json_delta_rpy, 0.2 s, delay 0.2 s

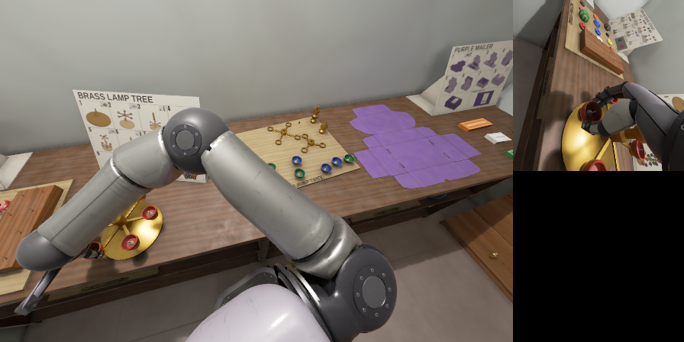R 407 273 91, 0 0 -100, 82 57 0, 34, tips 12 15 105, 20 61 106, 5 62 106, -8 36 47. Base. Head -31 54. Camera 114 -37 558, 51 -30 -81, -51 -86 0

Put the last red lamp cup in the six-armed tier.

{"arm": {"position": {"x": 0.8, "y": -0.1, "z": 1.2}, "grip": 0.23, "thumb": {"thumb_x": -1.4, "thumb_y": -8.2, "thumb_z": 1.6}, "index": {"index_x": 0.6, "index_y": 3.8, "index_z": 1.2}, "middle": {"middle_x": 0.1, "middle_y": 4.0, "middle_z": 1.6}}}
